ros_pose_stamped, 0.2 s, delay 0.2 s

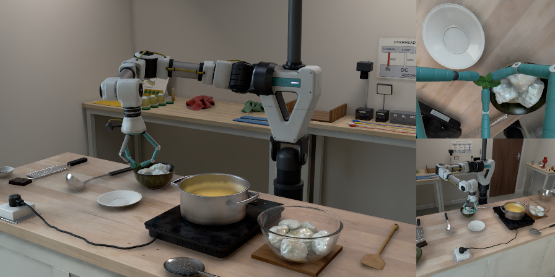R 510 -370 84, -2 3 -100, -100 -10 1, 25, tips 0 -19 166, 16 8 166, -18 10 167. Base. Camera 1867 720 646, -83 -49 -25, -51 86 -1
pose: {position: {x: 0.5103, y: -0.3702, z: 0.0843}, orientation: {x: -0.740, y: 0.672, z: 0.016, w: 0.006}}
gripper: {position: 0.0252}
thumb: {thumb_x: 0.0000, thumb_y: -0.0186, thumb_z: 0.1661}
index: {index_x: 0.0158, index_y: 0.0085, index_z: 0.1664}
middle: {middle_x: -0.0177, middle_y: 0.0104, middle_z: 0.1668}
base: {forward: 0.0000, left: 0.0000, turn_left: 0.000}

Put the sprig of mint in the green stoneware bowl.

pose: {position: {x: 0.4270, y: -0.3707, z: 0.0736}, orientation: {x: -0.740, y: 0.673, z: 0.004, w: 0.000}}
gripper: {position: 0.0105}
thumb: {thumb_x: 0.0000, thumb_y: -0.0166, thumb_z: 0.1647}
index: {index_x: 0.0122, index_y: 0.0077, index_z: 0.1650}
middle: {middle_x: -0.0129, middle_y: 0.0070, middle_z: 0.1644}
base: {forward: -0.0001, left: 0.0000, turn_left: 0.000}
